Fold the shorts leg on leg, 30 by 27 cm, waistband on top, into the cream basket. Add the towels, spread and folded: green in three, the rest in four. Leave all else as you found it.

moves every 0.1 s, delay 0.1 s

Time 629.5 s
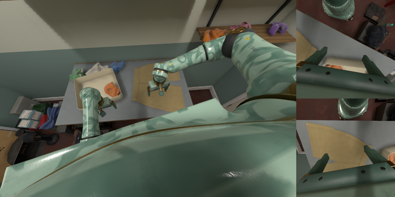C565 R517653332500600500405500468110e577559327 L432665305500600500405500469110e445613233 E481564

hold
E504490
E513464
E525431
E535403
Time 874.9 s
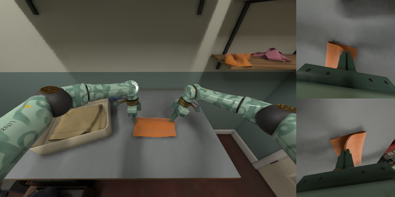C541 R536631347457589482505483402004e597563296 L480630346500599483495517598003e430553305 E500540

R501519514495501498500 L499520514495500501500
R501513508497500499500 L499513507497499501500
L500506503
R500501500499500499500
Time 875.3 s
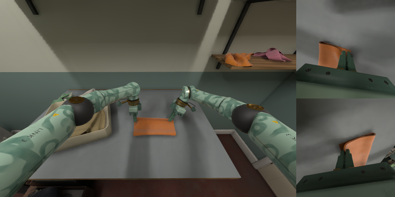C541 R536638352458587476505476403004e583567300 L480638351501597476494524597003e445563304 E500540

hold
L499500499
R500500499500500500500 L499500499499500500500
hold
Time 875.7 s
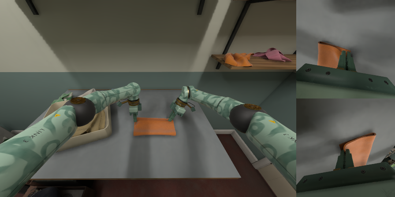C541 R536638352458588476504475403004e581567301 L480638352500597477494523597003e446563304 E500540

hold
R501499500500500500527 L500499499500500500527
hold
R500499499
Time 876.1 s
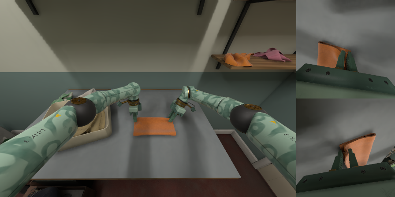C541 R537638352458588476504476403030e582567300 L480638352500597476495524597024e446563304 E500540

hold
hold
hold
R500497500 L499498500
R502488501502498500500 L499488501502499500500
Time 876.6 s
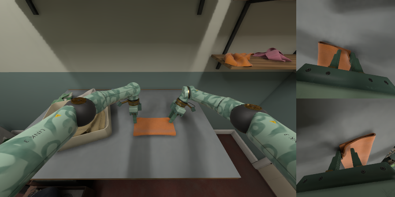C541 R536638352458588476504476403031e582567300 L480638351500597476495524597030e446563304 E500540

R505477503505496500500 L499477503505497501500
R508472503506493500500 L498474503506493502500
R510473501506491500500 L498477501505490502500
R511478499505489499500 L498483499503487501500e485482502
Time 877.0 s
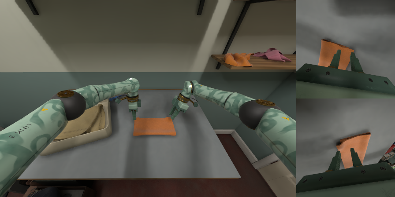C541 R539629354460589479512483402031e586562300 L479629353500599483487517598030e439557305 E500540

R511483497504488498500 L498488497502484501500
R511486495504487498500 L498490496503483502500
R512487493504487497500 L499491495503484502500
R512489491504487497500 L499492494502484501500
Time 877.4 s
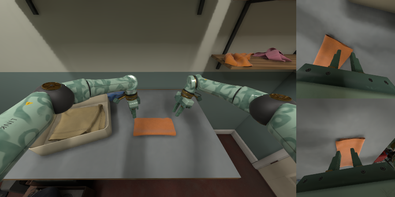C541 R544622352466592479530489405031e591556300 L479624352501599488464511593030e433550305 E500540

R512490490504488498500 L498494494502484501500
R511491489503488498500 L499495494502484502500
R511492489503487497500 L499496494502484502500
R511492490504487497500 L500497494502485502500
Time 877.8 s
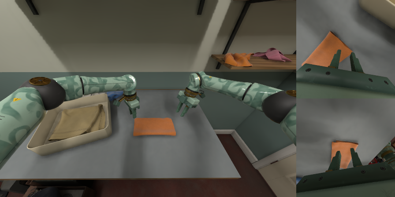C541 R549618348474594479547493412031e597552298 L478622349501600492442507581030e428546305 E500540

R510491490504488498500 L500498494502485502500
R510492490504487498500 L500499495502485501500
R510491490505485498500 L500499495501485500500
R509491490505484498500 L500499494500486499500
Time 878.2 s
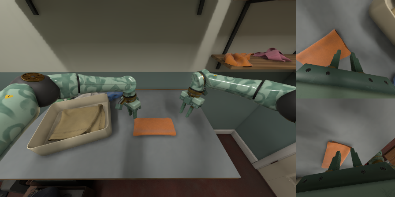C541 R554614344481596481563497423031e602548295 L478621347500600496425503566030e426543305 E500540

R509491490504485497500 L500499494500486499500
R509492490504485497500 L500500495500486500500e497492498
R510492490505484498500 L500500495500486500500e499492499
R509492489505484498500 L501500494500487499500
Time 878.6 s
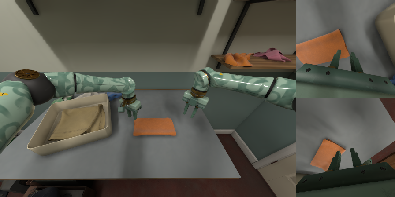C541 R558611340489598484580500440031e606544292 L478622345502600496412503548030e424540304 E500540

R509492489505485498500 L501501494501487499500
R508492488504485498500 L500502494501486500500
R508493488504485498500 L501502494500486500500
R509493488505485498500 L501502494500486499500
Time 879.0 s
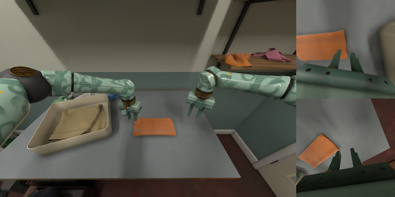C541 R562607335494599490592501460031e612540288 L478622343503600498404504529030e423538304 E500540

R508493488505484498500 L501503494500486499500
R507493487505484498500e510490489 L501504495501486499500
R507495488504485498500 L501504495501487500500
R506496490503489498500 L501503495500490500500
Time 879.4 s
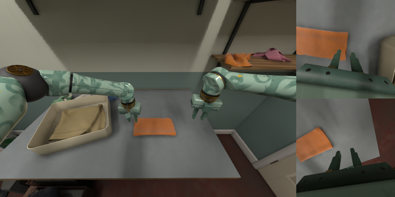C541 R565605330499600497599501483031e617537283 L479624341505600500400505508030e422537303 E500540

R504497493502493499500 L501503497500493500500
R501498497501496500500
R500499499 L500500499
hold
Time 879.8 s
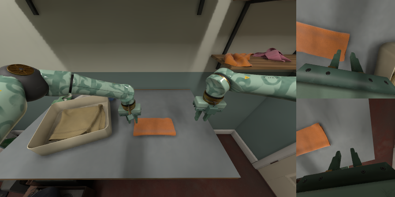C541 R566604328500600500600500493031e619535281 L479625340505600500400505499030e423536303 E500540

hold
L502505501500500499514
L504511503
L505517504
L506521504
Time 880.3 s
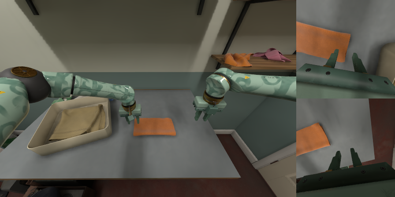C541 R566604328500600500600500493031e619535281 L480628340506600500400506499044e424539304 E500540

L505524503500500499500
L503524502
L501518501
L500512500500500499500
